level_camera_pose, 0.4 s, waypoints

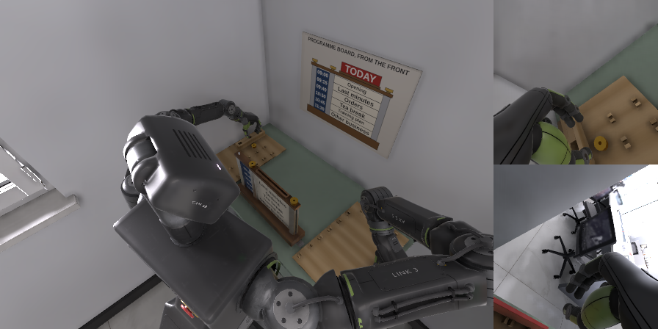R 290 800 271, -28 92 -27, 53 -8 -84, 13, tips 15 33 124, 24 61 125, 6 60 125, -10 40 66, -21 39 60. L -74 836 971, -1 100 0, -80 -1 -60, 37, tips 15 -21 125, 24 -72 125, 6 -73 125, -10 -40 66, -22 -39 60. Base. Camera 939, -9 73 67, 99 12 0
R573700318472592473553492416013t500500500i500500500m500500500r500500500l500500500 L482709493499600500420499440037t500500500i500500500m500500500r500500500l500500500 B500500500

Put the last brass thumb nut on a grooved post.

Ri500501500 L481729493500600500420500440037
